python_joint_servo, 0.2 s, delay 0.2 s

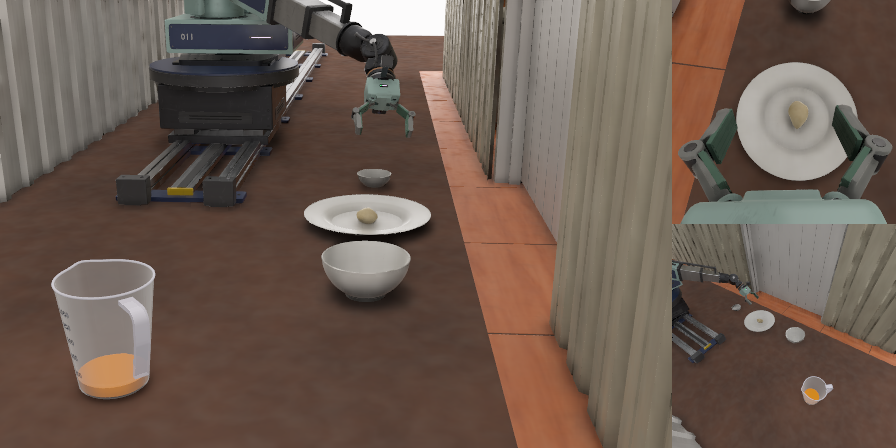R joints -46 75 111 94 -49 -43 -117, 673 478 187, 78 7 -62, 15 -99 8, 96. Torso joints 15. Base. Camera 2327 488 554, -94 -6 -33, -7 100 0
arm.servo_j([-0.803, 1.304, 0.111, 0.094, -0.852, -0.742, -2.048])
arm.gripper.move(0.096)
torso.move(0.015)
base.move(0.000, 0.000, 0.000)

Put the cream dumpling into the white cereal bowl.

arm.servo_j([-0.761, 1.277, 0.119, 0.102, -0.731, -0.722, -2.128])
arm.gripper.move(0.088)
